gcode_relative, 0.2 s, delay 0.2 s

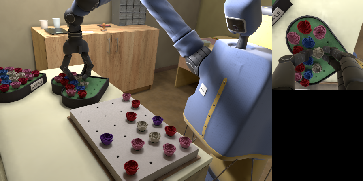R 722 -228 852, -1 -1 -100, -93 -36 1, 29, tips 0 -26 176, 15 25 178, -15 25 178. Base. Camera 750 730 1256, -28 -85 -44, -96 28 8

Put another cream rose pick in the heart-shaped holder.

G91 G1 X0.0 Y0.0 Z0.0 A0.0 B0.0 C0.0 S14.2
M100 (thumb) 0.0 -1.8 0.4
